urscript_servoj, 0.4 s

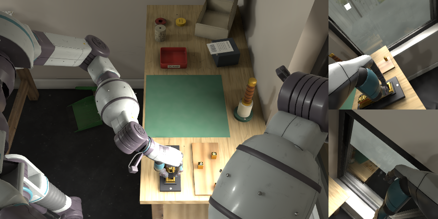R joints 97 48 -60 94 -114 92 -141, 757 -277 590, 0 0 -100, 100 0 0, 119, tips 21 -14 152, 30 130 154, 6 130 155. L joints 45 38 -77 124 5 -81 75, 488 9 61, 8 -2 -100, -99 12 -8, 4, tips 23 -40 153, 24 -74 155, 9 -56 79. Torso joints 566. Base. Camera 344 -610 1244, 12 61 -78, 98 -18 1
servoj([1.6945, 0.8431, -1.0528, 1.6341, -1.9841, 1.5981, -2.4692]) # right
rq_move(0) # right
set_thumb([0.021, -0.014, 0.152]) # right
set_index([0.030, 0.130, 0.154]) # right
set_middle([0.006, 0.130, 0.155]) # right
servoj([0.7767, 0.6645, -1.3383, 2.1711, 0.0888, -1.4189, 1.3005]) # left
rq_move(245) # left
set_thumb([0.023, -0.040, 0.153]) # left
set_index([0.024, -0.074, 0.155]) # left
set_middle([0.009, -0.056, 0.079]) # left
set_torso([0.566])
set_base([0.000, 0.000, 0.0000])

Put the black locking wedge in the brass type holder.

servoj([1.6925, 0.8422, -1.0539, 1.6316, -1.9843, 1.5968, -2.4706]) # right
servoj([0.7582, 0.6684, -1.3464, 2.1721, 0.0370, -1.4025, 1.3139]) # left
rq_move(254) # left
set_thumb([0.025, -0.062, 0.146]) # left
set_index([0.027, -0.052, 0.147]) # left
set_base([0.000, 0.000, 0.0002])
